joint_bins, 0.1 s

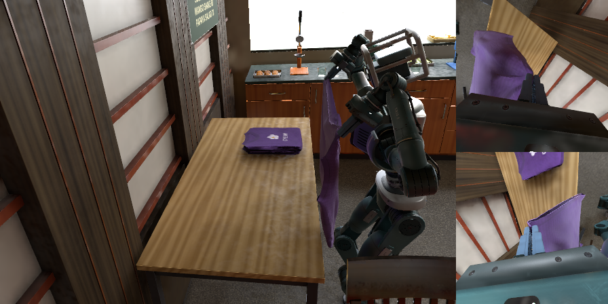R joints 150 80 -72 133 -60 114 -30, 244 -305 1302, 64 -1 -77, -77 -1 -64, 4. L joints 157 81 -79 133 121 -113 165, 245 305 1300, 64 0 -77, 75 26 61, 4. Torso joints 425. Base. Camera 406 1409 1811, 18 -87 -46, -98 -16 -7

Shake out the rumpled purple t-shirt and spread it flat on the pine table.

123 131 126 133 129 127 129 9 124 132 126 132 129 129 128 0 128 128 128 128
